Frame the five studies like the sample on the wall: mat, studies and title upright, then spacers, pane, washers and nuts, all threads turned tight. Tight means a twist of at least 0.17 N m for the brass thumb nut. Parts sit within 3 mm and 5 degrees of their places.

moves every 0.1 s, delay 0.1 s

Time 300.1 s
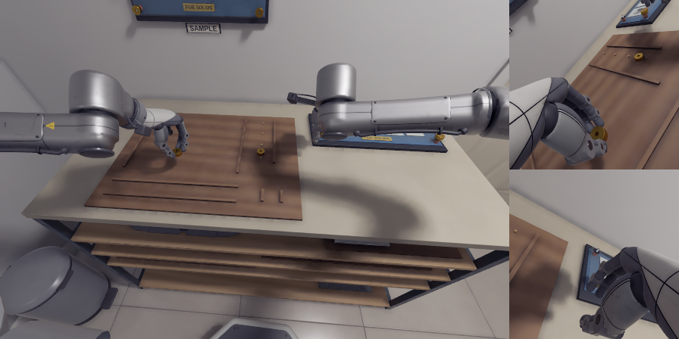C548 R544606381501600499532500595035t514525634i526576635m507577635r489543571e614543312 L444602361500600499456499410017t516467635i526434636m507434635r489453560e359536291

R472499497500481501500e492500505 L478497516501482501500t500489497
R472500497501481501500e494501504 L483498512501487501500t500489497
R472500497501481501500 L490498507500492501500t500489497e502500503
R472498497500481500500 L496497503500496500500t500489497e502498503
R473498497500482500500 Lt500489497e502499503
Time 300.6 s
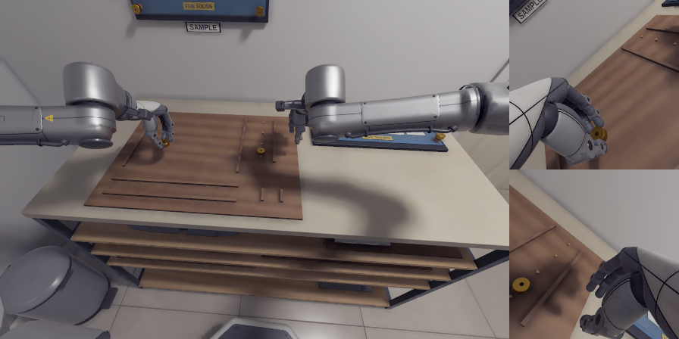C548 R529605380501600500497500600035t514525634i526576635m507577635r489543571e610542314 L435601368500600499480499402017t516468635i526434635m506434635r489453560e358536290

R472500496500482501500 Lt500489497
R472499497500481501500 L501499499500500501500t500489497
R472499498500481501500 Lt500489497
R472500497500482501500 Lt500488497
R473503497500482501500 Lt500488497
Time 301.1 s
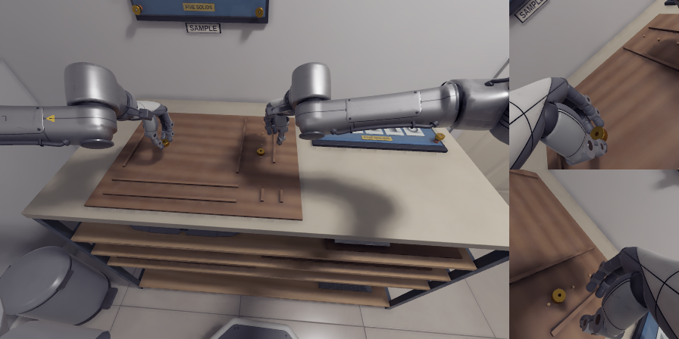C548 R513606379500600500463501593035t514525634i526576635m507577635r489543571e604542318 L435601368500600499480499402017t516468635i526434635m506434635r489453560e359536291

R475508497500483501500 Lt500488497
R484513498501489501500 Lt500488497
R493515498501495500500 Lt499489497
R499509498500498500500 Lt499489497
R500503498 Lt499489497
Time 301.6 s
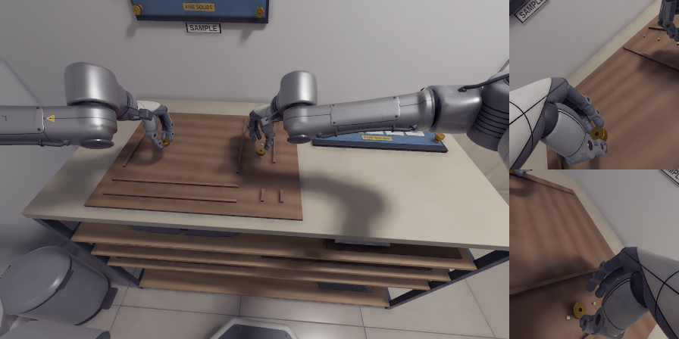C548 R504612378501600500445500583035t514525634i526576635m507577635r489543571e599545320 L435601368500600499480499402017t516468635i526434635m506434635r489453560e359536290

Lt499488497
Lt499488497
Lt499488497
Lt499488497
Lt499489497
Lt499489497
R502499499 Lt499489497
L502498499t499488497
R502499499 Lt499488497
Lt499488497
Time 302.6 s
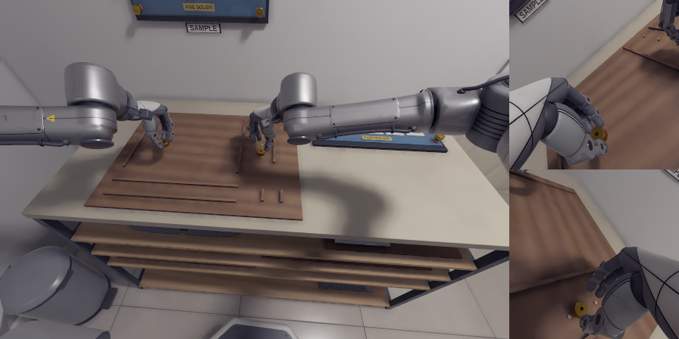C548 R504612378500600500444500583035t514525634i526576635m507577635r489543571e599546320 L435601368500600499480499402017t516468635i526434635m506434635r489453560e359536291

Lt499489497
Lt499489497
R500502499 Lt498489497
R500508499 Lt498488497
R500514499501500501500 Lt498488497
R500517500e497513501 Lt498488497
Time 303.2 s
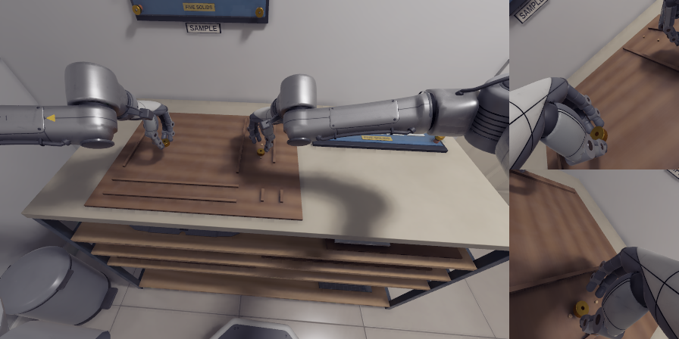C548 R504614379500600500444500583035t514525634i526576635m507577635r489543571e599547321 L435601368500600499480499402017t516468635i526434635m506434635r489453560e359536291

R501515499t501504500i500497500m500497500 Lt498489497
R501510499500500500500t501507500i500494500m500493500 Lt498489497
Rt502510500i500491500m500490500 L500500498t498489497
R501501499t501504500i499496500m500495500 Lt498489497
Rt501504500i499495500m500495500 Lt498489497
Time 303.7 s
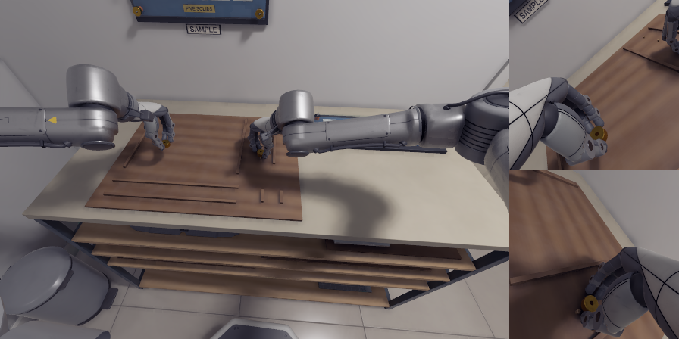C548 R504621379500600500445500583023t515532634i526571635m507570635r489543571e598553320 L435602368500600499480499402017t516468635i526434635m506434635r489453560e359536291

Rt500501499i499500500m500498499 Lt498489497
Rt500506498i500498499m500497498r500500499 Lt498488497
Rt501511497i500497499m500495498r500500497 Lt498488497
Rt501512497i500495499 Lt498489497
R500495499t501511497r500500497 Lt498489497
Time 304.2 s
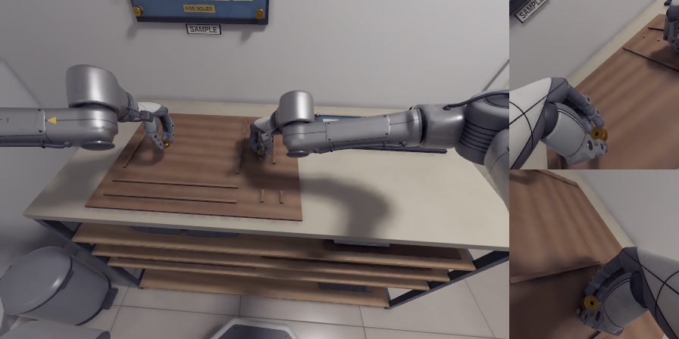C548 R504621379500600500445500583019t516533634i526568635m507568635r489544570e598553320 L435602368500600499480499402017t516468635i526434635m506434635r489453560e359536291

R500489499t500510497m500494498r500500497 Lt498489497
R501479499t500508498i499496499r500500497 Lt498489497
R501469499t500506499i499497499m500495498r500500497 Lt497489497
R501467499t500506499r500501497 Lt497489497
R500475499t500507498r500501497 Lt497489497
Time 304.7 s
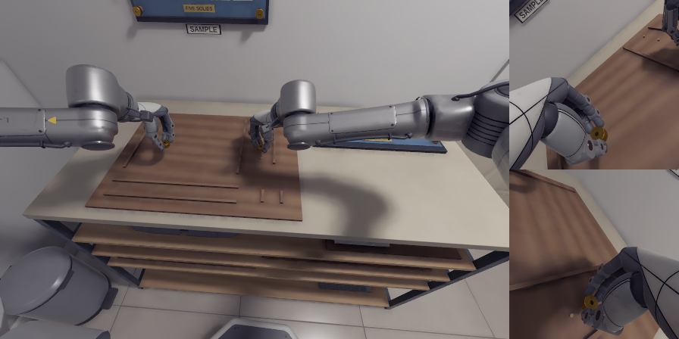C548 R504614379500600500445500583018t516534634i526568635m507568636r489544565e599548320 L435602368500600499480499402017t516468635i526434635m506434635r489453560e359536291

R500485499t500508498r500501497 Lt497489497
R501493499e499492500 Lt497489497
Rt500507498r500501499 Lt497489497
Rt500507498r499502499 Lt497489497
Rt500507498 Lt497489497
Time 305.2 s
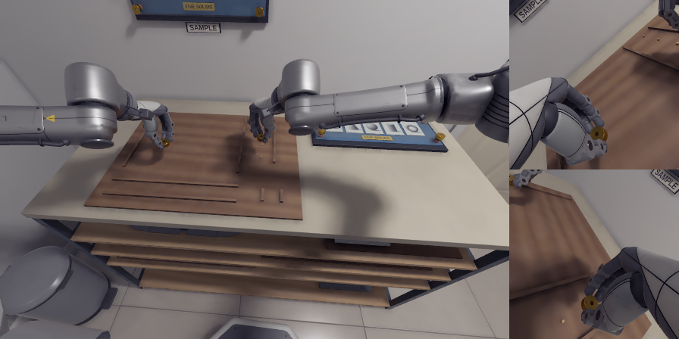C548 R504605379500600500445500583019t516533634i526568635m507568635r489545561e599541320 L435601368500600499480499402017t516468635i526434635m506434635r489453560e359535290

Rt500508498 Lt497489497 B500498500
Rt500508498 Lt497489497 B501490500
Rt500507498 Lt497489497 B503479500
Rt500507498 Lt497489497 B505469499
Rt500507498 Lt497489497 B506459499
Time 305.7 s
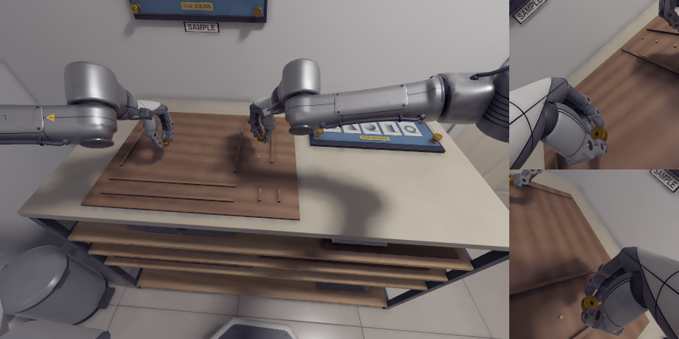C548 R505605379500600500445500583019t516533634i526568635m507568635r488547561e601541320 L436601368500600499480499402017t516468635i526434635m506434635r489453560e360536291

Rt500507498 Lt497489497 B507450499
Rt500507498 Lt497489497 B508443499
Rt500507498 Lt496489497 B509438498
Rt500507498 Lt496489497 B509435498
Rt500507498 Lt496489497 B509433499
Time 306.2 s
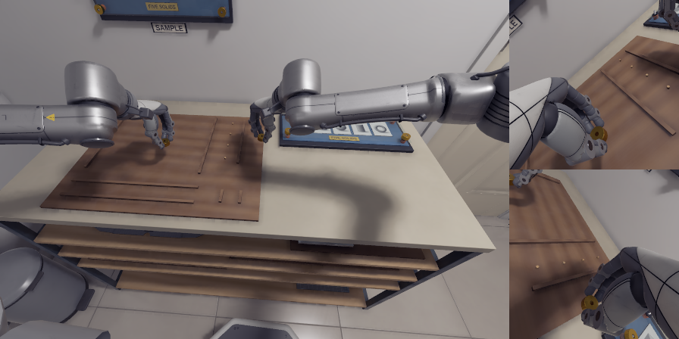C548 R505605379500600500445500583019t516533634i526568635m507568635r488547561e600541320 L436600368500600499480499402017t516468635i526434635m506434635r489453560e359536291

Rt500507498 Lt496489497 B509433499
R500499498t500507498 Lt496489497 B509434498
Rt500507498 Lt496489497 B509438498
Rt500507498 Lt496489497 B508443498
Rt500507498 L500499499t496489497 B507450499
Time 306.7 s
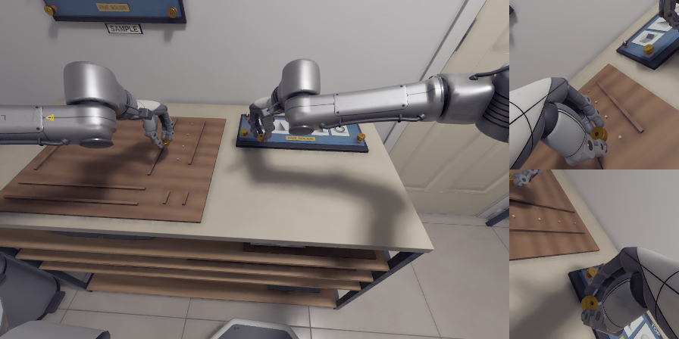C548 R504605379500600500445500583019t516533634i526568635m507568635r488547561e599541320 L435600368500600499480499402017t516468635i526434635m506434635r489453560e358535291

Rt500507498 Lt496489497 B506458499
Rt500507498 Lt496489497 B505468499
Rt500507498 Lt496489497 B503479499
Rt500507499 Lt496489497 B501490500
Rt500507499 Lt496489497
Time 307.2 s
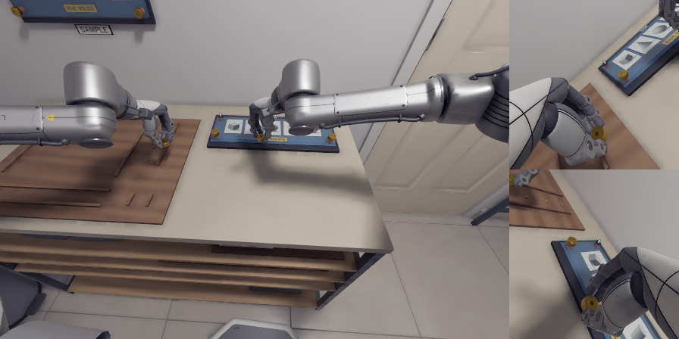C548 R504605379499600500444499583019t516533634i526568635m507568635r488547561e598541320 L435600368499600499480499402017t516468635i526434635m506434635r489453560e357535290

Rt500507498 Lt496489497
Rt500507498i500498499 Lt496489497
Rt500507498 Lt496489497
Rt499507498 Lt496489497
Rt499507499 Lt496489497
